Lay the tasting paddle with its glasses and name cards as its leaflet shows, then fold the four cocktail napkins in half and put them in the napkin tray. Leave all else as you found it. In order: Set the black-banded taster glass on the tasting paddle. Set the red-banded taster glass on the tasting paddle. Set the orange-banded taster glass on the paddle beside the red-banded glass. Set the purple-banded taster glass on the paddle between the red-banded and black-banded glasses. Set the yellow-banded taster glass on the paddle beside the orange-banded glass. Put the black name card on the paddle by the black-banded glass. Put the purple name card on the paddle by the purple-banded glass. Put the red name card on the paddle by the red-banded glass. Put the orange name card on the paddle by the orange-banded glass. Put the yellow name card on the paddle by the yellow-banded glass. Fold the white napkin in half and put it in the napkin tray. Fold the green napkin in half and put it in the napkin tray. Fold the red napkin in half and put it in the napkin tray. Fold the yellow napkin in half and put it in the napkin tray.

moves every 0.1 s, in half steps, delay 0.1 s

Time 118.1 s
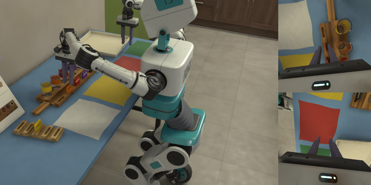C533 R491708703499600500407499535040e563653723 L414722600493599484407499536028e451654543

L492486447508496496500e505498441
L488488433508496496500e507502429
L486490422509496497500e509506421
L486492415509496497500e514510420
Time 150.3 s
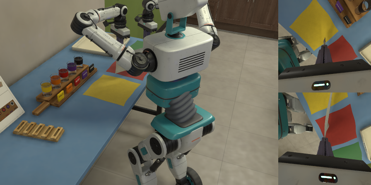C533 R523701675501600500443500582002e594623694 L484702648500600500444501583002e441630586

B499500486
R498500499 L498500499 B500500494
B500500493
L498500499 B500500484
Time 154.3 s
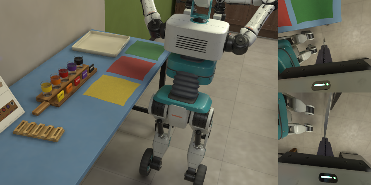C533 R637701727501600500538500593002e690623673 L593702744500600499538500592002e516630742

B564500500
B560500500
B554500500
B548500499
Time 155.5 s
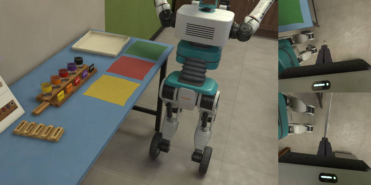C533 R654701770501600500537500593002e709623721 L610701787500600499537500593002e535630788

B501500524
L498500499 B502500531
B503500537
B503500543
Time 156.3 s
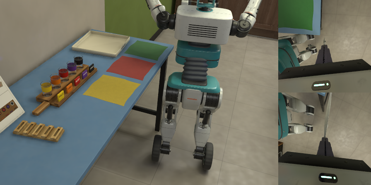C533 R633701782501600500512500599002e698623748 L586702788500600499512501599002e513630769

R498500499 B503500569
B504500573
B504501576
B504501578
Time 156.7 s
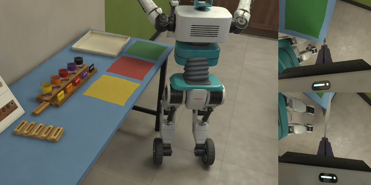C533 R615701787501600500493500600002e688623764 L568701784500600499493501600002e502630754

L498500499 B504500581
B504500583
B505500584
B505500584
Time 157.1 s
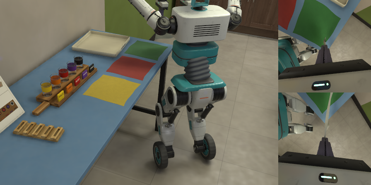C533 R588701788501600500466500594002e662623788 L544701772500600499466501594002e487630722

B504500584
B504501583
B504501582
B504500580
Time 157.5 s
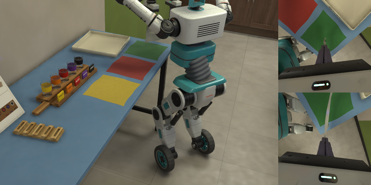C533 R564701783501600500443500582002e635623801 L525701755501600500443501582002e483630693

B504500577
B504500574
B504500571
B504500567
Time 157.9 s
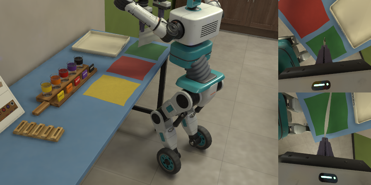C533 R544701773501600501426500567002e610623807 L513702737501600500426501567002e486630667

B503500562
B503500557
B503501552
B503501546
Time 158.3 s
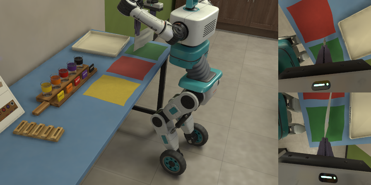C533 R531701762501600501415500553002e589623807 L506701722501600500415501553002e492630648

L499500502 B502500540
R502500501 B501500534
B501500527
B501500520
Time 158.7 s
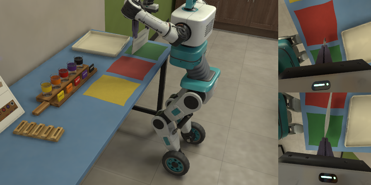C533 R524701755501600501410500544002e577623806 L504701712501600500410501544002e498630637

R499500502 B501500513
R501500503 L501500503 B501500507
hold
hold
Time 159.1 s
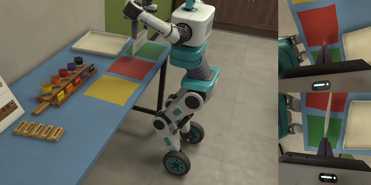C533 R522701753501600501409500541002e575623805 L503701710501600500409501542002e499630635

hold
hold
hold
hold
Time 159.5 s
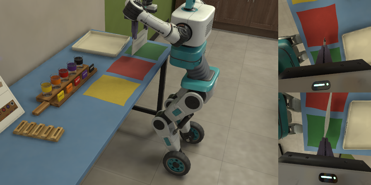C533 R523701753500600501409500542002e575623805 L503701710501600500409501542002e499630635

hold
hold
hold
hold
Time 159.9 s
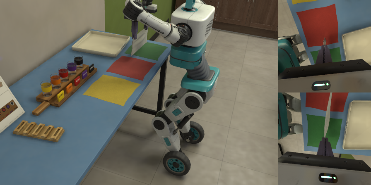C533 R523701753500600501409500542002e575623805 L503701710501600500409501542002e499630635

hold
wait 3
R487500513501498503500 L490500511501498503500
R472500529502496507500 L479500525502496507500
R457500543503494509500 L467500537503494509500
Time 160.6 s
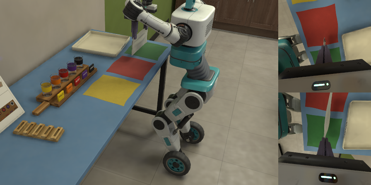C533 R521701755499600501409499541002e575624806 L501701711499600500409499541002e499630637

R447500552506492513500 L457500547506492513500
R441500552506492515500 L452500550508492515500e501492534
R439500551506492515500 L451500547506492515500e503490537
R439500551508492515500 L449500546505492516500
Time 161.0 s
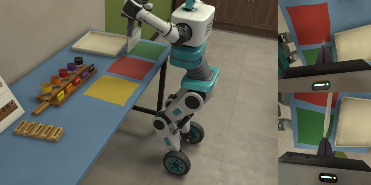C533 R509702765490599504407489535002e575627809 L492702721490599504407489535002e498629645

R438500549507494517500e498506506 L448500544507494517500
R437502545505494516500e499506504 L446500541507494517500
R436500540505494516500 L445500539507494517500
R435500538506496519500 L442502536507496517500
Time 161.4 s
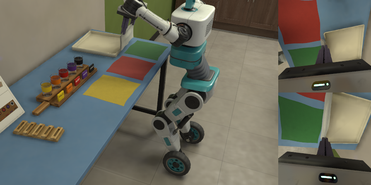C533 R497702775480598507407478531002e574628810 L482701730479598507407478531002e498628650

R432498533506496519500 L439500533505498518500
R432500528506498519500 L436498527505498518500e501500521
R431500526506500519500 L433500524506500519500e501500515
R431500524506500521500 L429500523508500520500
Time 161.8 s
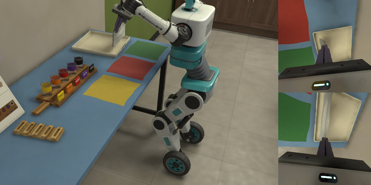C533 R481702783465593511411464527002e570631809 L467702737465593510411464527002e498629657

R427500522506500521500 L427502522508500521500
R425502524505500523500 L427502524507500523500
R425502524507500523500 L425502524507500523500e496510518
R424502521507500523500 L423502523507500523500e496510518
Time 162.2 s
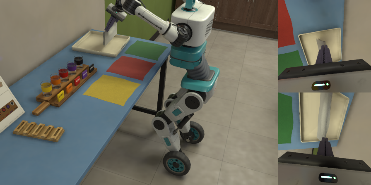C533 R467702787453587514416451525002e566634808 L453702742453587514417451525002e497632659

R424502521507500523500 L423502523507500523500e496514518
R424506521507500523500 L424506521507500523500e494518519
R423506523507500523500 L425506522507500523500e494520519
R425506522507500523500 L425506522508500521500e493522521
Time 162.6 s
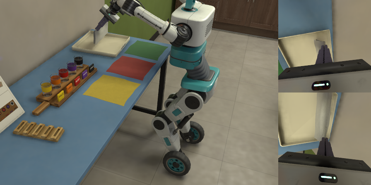C533 R448703793438576519427435522002e559640804 L434703747437576518428435522002e495636665

R428510521505498523500 L428508521506500521500
R431512519504500520500 L432512520506500519500
R435516519505500518500 L435516519507500517500
R442522517505500516500 L441522519506500515500
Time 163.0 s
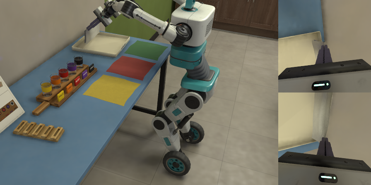C533 R434705797428567522436425519002e554646801 L421705751428566521436425519002e494641669

R449528515504500514500 L448530517504500514500e491550520
R460528512503500509500 L460530512503500511500e491548514
R470524509502500507500 L472524508502500507500e496532511
L486510504
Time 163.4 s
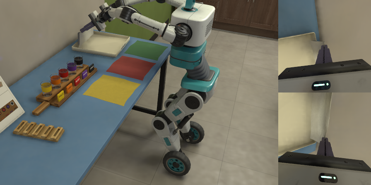C533 R422711800422559523444419516002e547657795 L409711755422558523444419517002e492652674

R497504503
R500500500 L500500500502500501500
L500500500
hold
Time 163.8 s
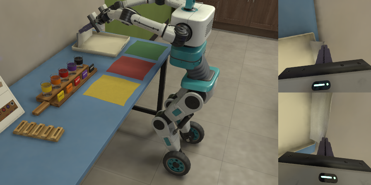C533 R421712801422557523445418516002e547658794 L408712755422557524445418517002e492653674

hold
hold
hold
hold
